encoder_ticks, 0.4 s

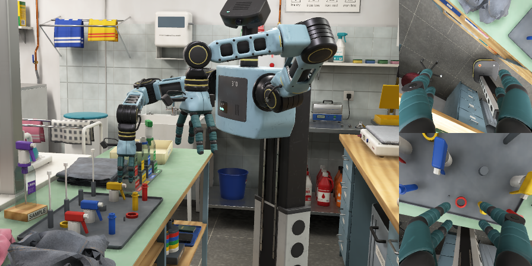R joints 77 51 -93 112 -104 82 -7, 432 -183 148, 3 -3 -100, -35 -94 2, 50, tips 19 -34 131, 19 33 131, -19 33 131, -19 -33 131. L joints -13 126 14 105 -56 80 -69, 429 368 362, 0 0 -100, 0 -100 0, 112, tips 19 66 131, 19 -66 131, -19 -66 131, -19 66 131. Torso joints 838. Base. Camera 979 1504 599, -44 -88 -16, -90 44 2
2929,2624,989,3322,859,2979,1969,50,19,-34,131,19,33,131,-19,33,131,-19,-33,131,1896,3482,2210,3244,1406,2955,1261,112,19,66,131,19,-66,131,-19,-66,131,-19,66,131,838,0,0,2048

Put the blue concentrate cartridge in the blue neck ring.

2897,2333,992,3051,834,2960,2033,51,19,-34,131,19,34,131,-19,33,131,-19,-33,131,1897,3481,2210,3244,1407,2955,1261,112,19,66,131,19,-66,131,-19,-66,131,-19,66,131,838,0,0,2048
